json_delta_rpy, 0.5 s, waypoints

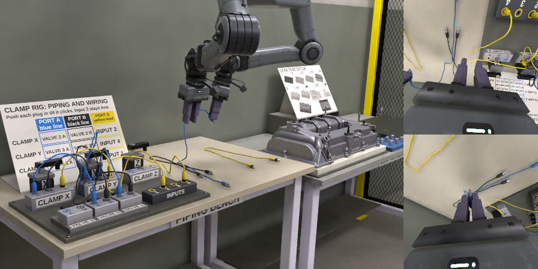R 243 -70 193, 16 18 -97, -77 64 0, 12. L 183 173 225, 21 -7 -97, 31 95 0, 20. Base. Camera -730 1470 537, 54 -81 -22, -83 -56 2

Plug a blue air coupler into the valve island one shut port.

{"right": {"position": {"x": 0.2, "y": 0.6, "z": 0.1}, "rotation": {"roll": 0.1, "pitch": 0.0, "yaw": 0.0}, "grip": 0.00}, "left": {"position": {"x": 0.7, "y": 0.5, "z": 0.2}, "rotation": {"roll": 0.1, "pitch": 0.0, "yaw": 0.0}}, "base": {"forward": -11.1, "left": -86.4, "turn_left": 7.8}}
